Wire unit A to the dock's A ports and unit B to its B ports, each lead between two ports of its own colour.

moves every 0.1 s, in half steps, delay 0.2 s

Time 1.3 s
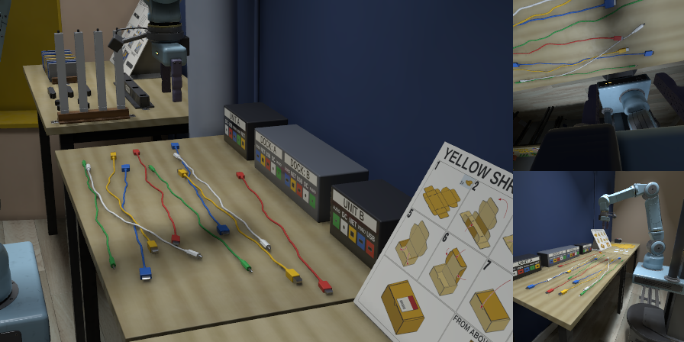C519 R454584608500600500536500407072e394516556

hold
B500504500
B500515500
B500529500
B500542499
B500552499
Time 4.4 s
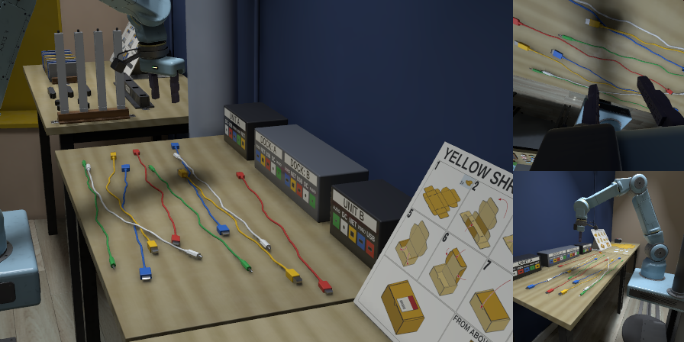C519 R440605679505600508584500446049e392524616

R505542557507464497496
R505542557507462497500
R503542556506464499496
R500542556506464499500
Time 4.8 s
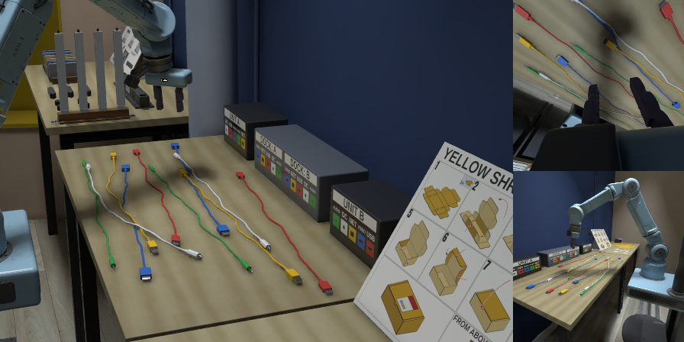C519 R441614691504599514596500472039e399530623

R503542556506464499496
R501542554506464499500
R503542556507464500496
R501542554507462500500
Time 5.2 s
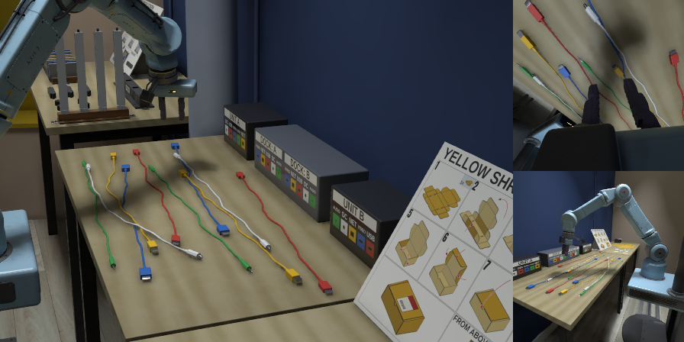C519 R442623703500598518600500499031e407538631

R503542553506464502496
R500542556506464502500
R501540554506466502497
R500534546504470501500
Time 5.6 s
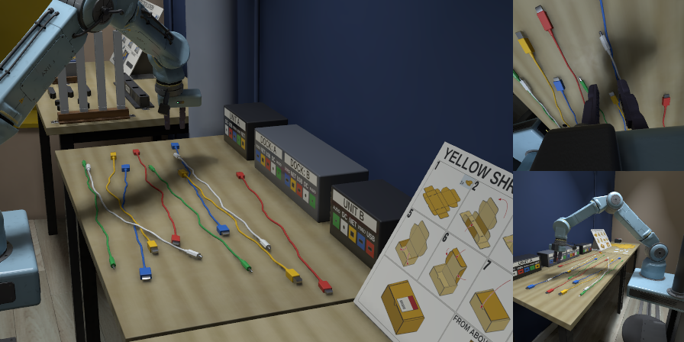C519 R442634717493597522595500530023e415550638

R501528534504476501500
R499514519
hold
R500500500500500500500
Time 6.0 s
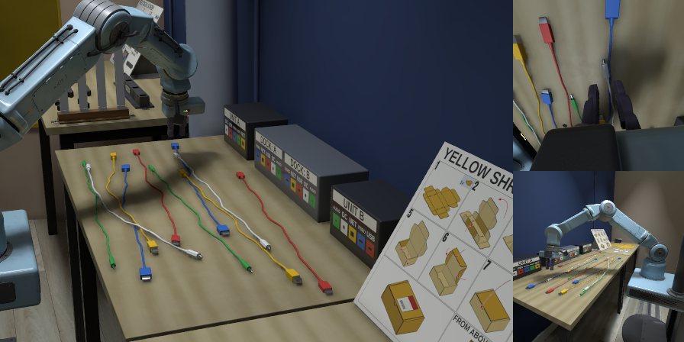C519 R442639724488597523589500546020e420558643

hold
hold
R500514500
R501530498500498500500
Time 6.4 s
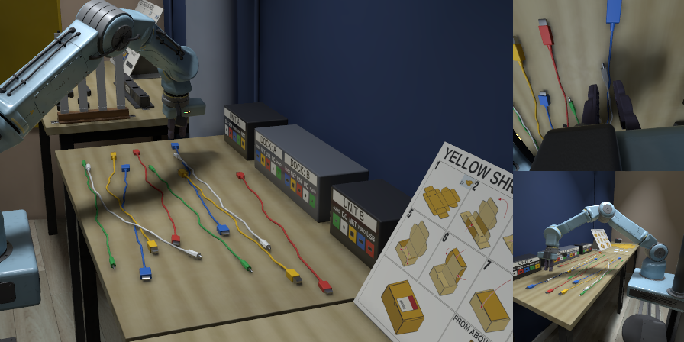C519 R442640724488597523589500546020e420559643

R501546498
R500550500
R500546500
R500536500
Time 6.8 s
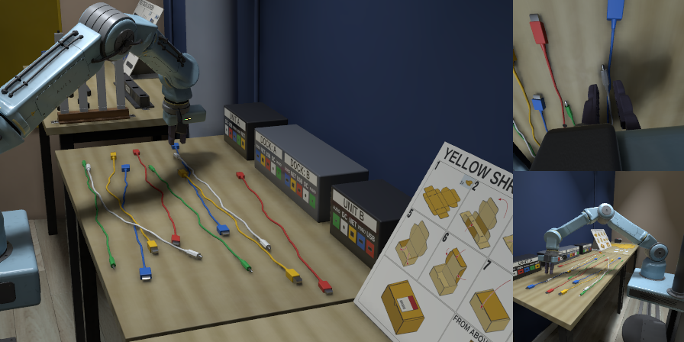C519 R442647724488597523588500547020e422563644

R501522498
R500514500
R500506500
R500506500
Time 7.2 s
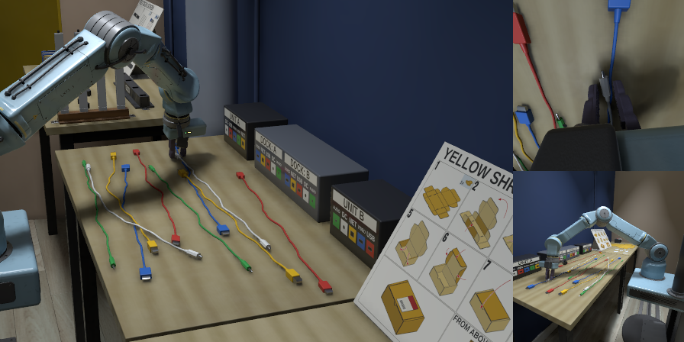C519 R442654724488597523588500547020e423565645

R500506500500500500490
R500506500500500500480
hold
hold
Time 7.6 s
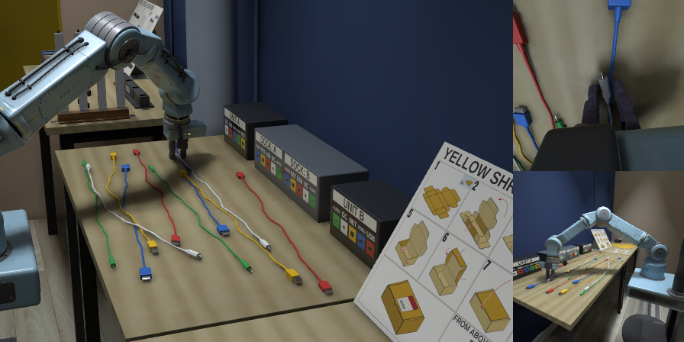C519 R442654724488597523588500547012e423565645

hold
hold
hold
hold
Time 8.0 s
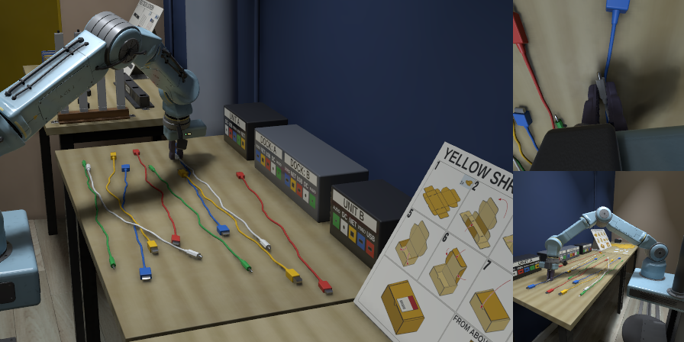C519 R442654724488597523588500547010e423565645

R501482498500502500500
R503456495500506500500
R512432482500518500500
R523428467500530500500
R534436451500536500500
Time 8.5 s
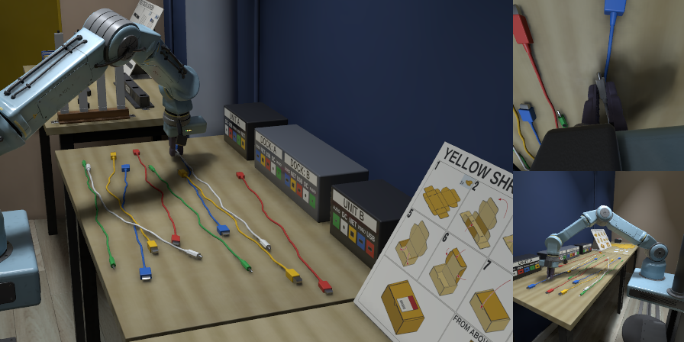C519 R443648723489597523590500544010e421560643

R540454438500536500500
R551474426500538500500
R554488418500538500500
R557498413500536500500
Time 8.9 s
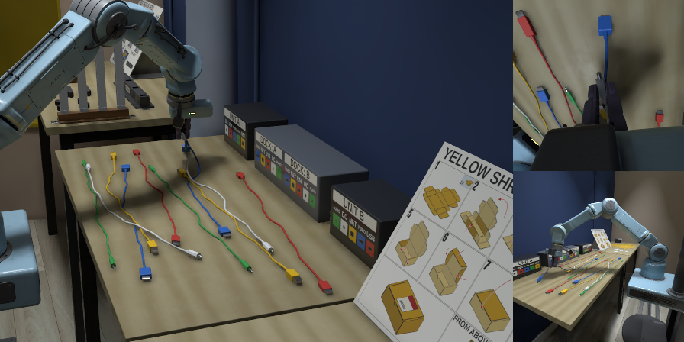C519 R451636712495596526598500518010e419549633

R556500412500536500500
R557500410499536502500
R557500410499536502500
R560500410498538499500
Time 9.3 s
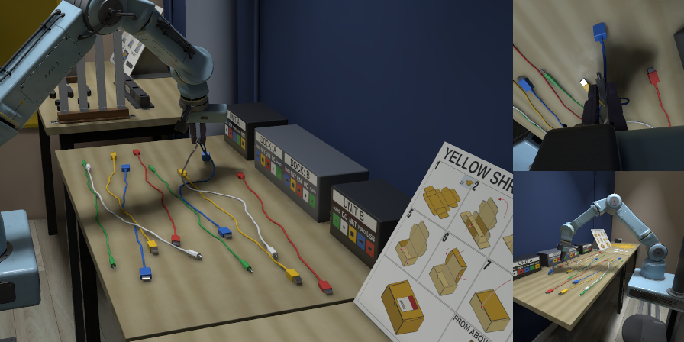C519 R464635691503596526599500487010e420543623

R558500412498538499500
R556500412500536500500
R557500410500536500500
R557500410501536498500
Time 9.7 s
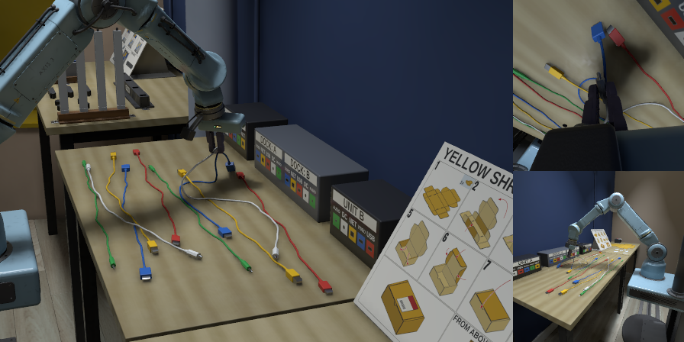C519 R477635671510597524592500460010e421540614

R557500410500536500500
R557500410500536500500
R557500410498538499500
R558500409498538499500
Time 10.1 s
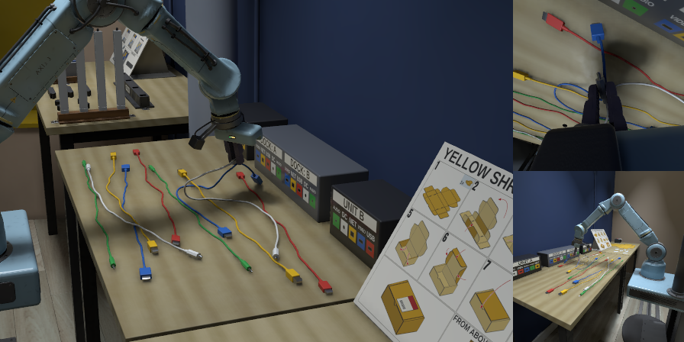C519 R489635652516596521577500437010e423539608

R557502413500536500500
R553508423500534500500
R550518438500534500500
R545536463500534500500
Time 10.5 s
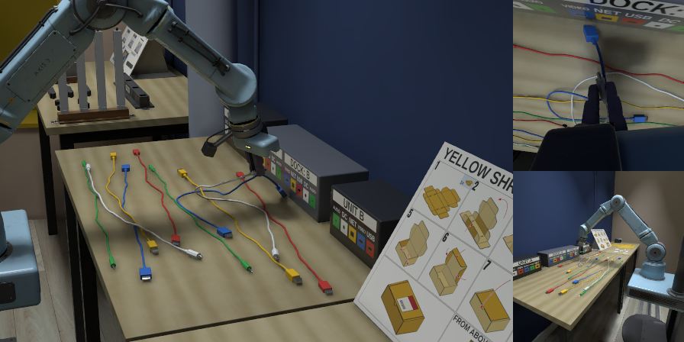C519 R502636633521597515557500418010e427541603

R543552483498530499500
R539548503499522497500
R534532511501514498500
R519516508
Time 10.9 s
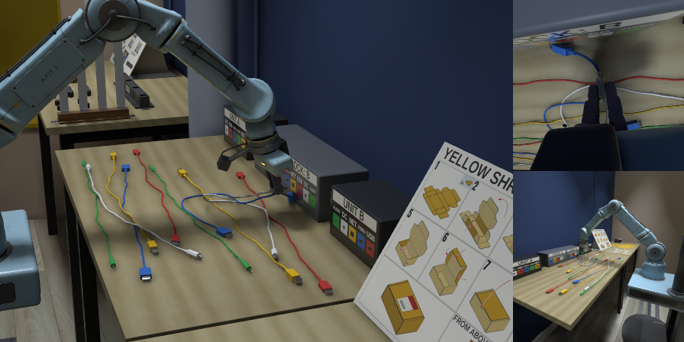C519 R511645629525596510538500407010e434549606

R507506505500502500500
hold
hold
hold
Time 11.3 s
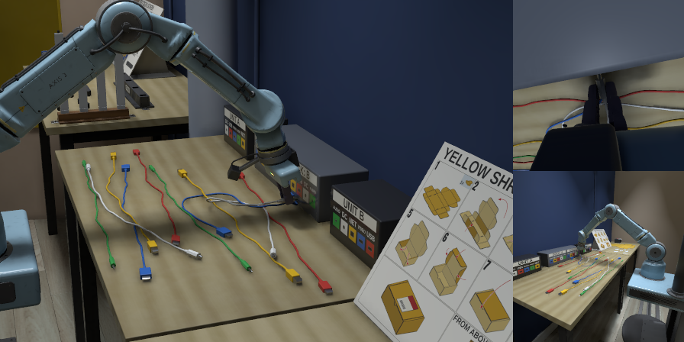C519 R514647630525596509535500406010e436552608

hold
hold
hold
hold
